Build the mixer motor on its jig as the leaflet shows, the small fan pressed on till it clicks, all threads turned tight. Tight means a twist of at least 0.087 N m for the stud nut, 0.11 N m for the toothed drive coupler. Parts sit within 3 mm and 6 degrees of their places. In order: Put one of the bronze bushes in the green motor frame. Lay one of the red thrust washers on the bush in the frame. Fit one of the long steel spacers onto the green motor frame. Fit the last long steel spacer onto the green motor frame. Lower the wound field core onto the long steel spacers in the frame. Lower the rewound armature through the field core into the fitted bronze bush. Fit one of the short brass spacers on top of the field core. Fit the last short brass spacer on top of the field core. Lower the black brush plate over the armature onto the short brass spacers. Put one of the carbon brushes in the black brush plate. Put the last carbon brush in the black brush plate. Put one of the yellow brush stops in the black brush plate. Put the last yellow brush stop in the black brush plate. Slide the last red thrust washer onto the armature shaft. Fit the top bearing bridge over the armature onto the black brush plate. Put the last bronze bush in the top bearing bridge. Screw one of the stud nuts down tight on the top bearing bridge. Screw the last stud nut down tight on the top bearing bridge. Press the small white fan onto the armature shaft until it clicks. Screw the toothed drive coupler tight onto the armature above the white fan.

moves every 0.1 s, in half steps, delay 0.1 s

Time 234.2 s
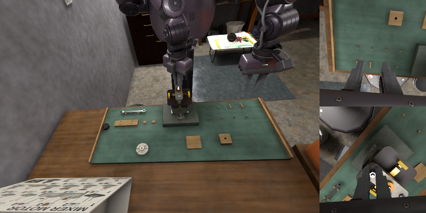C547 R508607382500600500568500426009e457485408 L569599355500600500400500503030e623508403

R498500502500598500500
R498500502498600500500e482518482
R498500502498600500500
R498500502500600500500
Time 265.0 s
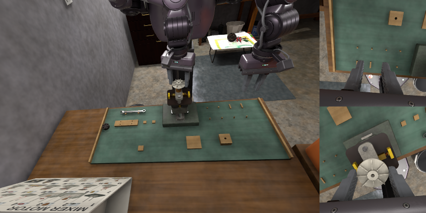C547 R508599372500600500407500537053e441505395 L569599355500600500400500503030e623508403

hold
R498506502
R498514502
R498516502
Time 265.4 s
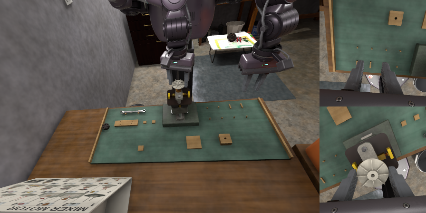C547 R508601373500600500407500537053e441506395 L569599355500600500400500503030e623508403

R498514502
R498508502
hold
hold
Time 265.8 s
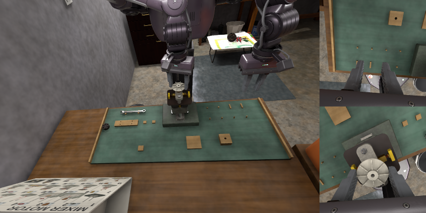C547 R508603372500600500407500537053e441507394 L569599355500600500400500503030e623508403

R498508502
R498518502
R498520502
R498516502
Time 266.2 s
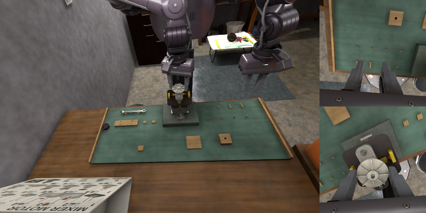C547 R508605372500600500407500537053e441508393 L569599355500600500400500503030e623508403

R496520504
R496524504
R498524502
hold
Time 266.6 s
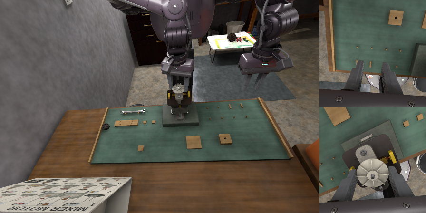C547 R508605372500600499407500537053e441508393 L569599356500600500400500503030e623508403

hold
R498516504
R498508504
R498498504e502494502
R498492504
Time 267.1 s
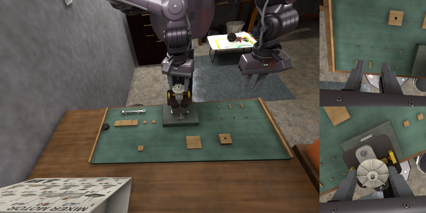C547 R508605372500600500407500537053e441508393 L569599355500600500400500503030e623508403

R498490504
hold
hold
hold
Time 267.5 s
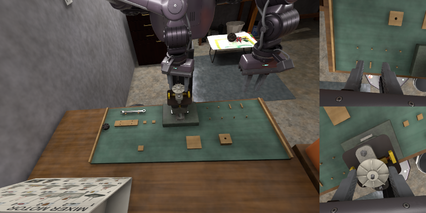C547 R507605372500600500407500537053e441508394 L569599355500600500400500503030e623508403

R498498504
R498500504500500500510
R498500502500500500509
hold
